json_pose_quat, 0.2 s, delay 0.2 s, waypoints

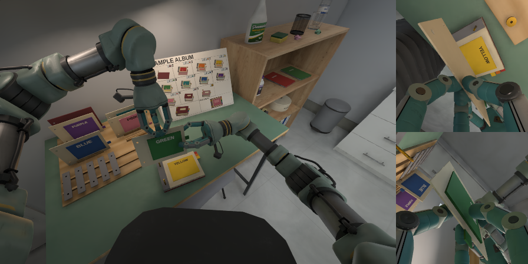R 445 81 151, -43 90 2, -22 -13 97, 20, tips 0 -18 147, 16 9 147, -16 9 147. L 427 142 211, -23 -11 -97, 87 43 -26, 0, tips 0 8 146, 6 -4 146, -5 -4 146. Base. Camera 107 5 559, 68 4 -73, 5 -100 0
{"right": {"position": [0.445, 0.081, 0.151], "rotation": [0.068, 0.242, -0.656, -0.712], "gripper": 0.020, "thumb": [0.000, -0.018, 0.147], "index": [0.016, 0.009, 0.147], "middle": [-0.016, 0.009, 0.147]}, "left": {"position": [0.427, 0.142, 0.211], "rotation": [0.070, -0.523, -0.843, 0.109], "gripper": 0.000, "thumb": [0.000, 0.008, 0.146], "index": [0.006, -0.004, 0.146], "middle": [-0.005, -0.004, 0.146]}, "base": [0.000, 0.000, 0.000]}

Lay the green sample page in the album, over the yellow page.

{"right": {"position": [0.443, 0.083, 0.152], "gripper": 0.010, "thumb": [0.000, -0.014, 0.147], "index": [0.011, 0.006, 0.147], "middle": [-0.011, 0.006, 0.147]}, "left": {"rotation": [0.066, -0.521, -0.844, 0.109], "gripper": 0.019, "thumb": [0.000, -0.010, 0.134], "index": [-0.017, 0.010, 0.127], "middle": [0.019, 0.011, 0.126]}, "base": [0.000, 0.000, -0.001]}
